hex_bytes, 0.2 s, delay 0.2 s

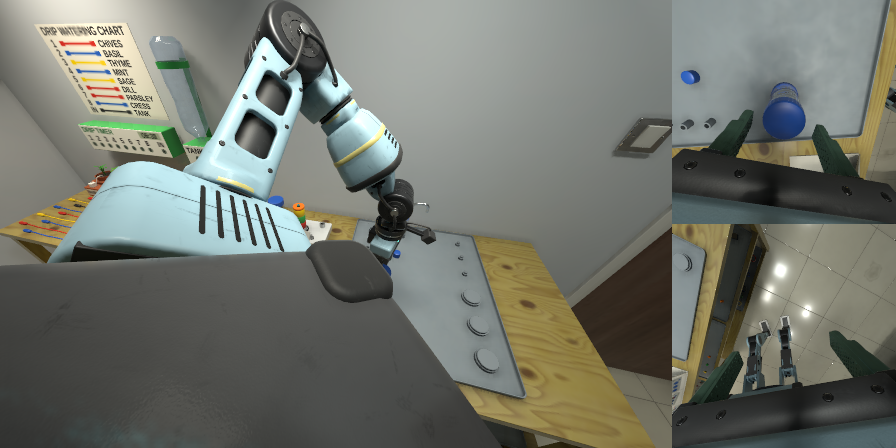R 293 261 -138, 0 100 0, 41 0 -91, 110. L 123 464 390, -1 100 1, -52 1 -85, 76. Base. Head 66 39. Camera 609, 0 63 77, 100 0 0

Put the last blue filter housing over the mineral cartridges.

8008008008008008000008007FF8AE80980B8004FE800800800800800
